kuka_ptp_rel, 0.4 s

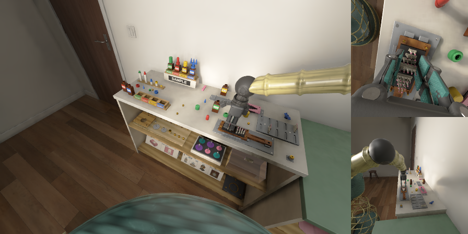R joints 124 43 46 117 -76 -64 -10, 656 -199 56, 1 -1 -100, 94 -33 1, 35. Torso joints 593. Base. Head 10 45. Camera 130 13 593, 69 12 -71, 17 -99 0

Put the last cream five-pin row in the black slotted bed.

PTP_REL {A1 -0.32, A2 -0.17, A3 -0.25, A4 -0.03, A5 -0.34, A6 0.45, A7 0.17}
GRIP(25.8)
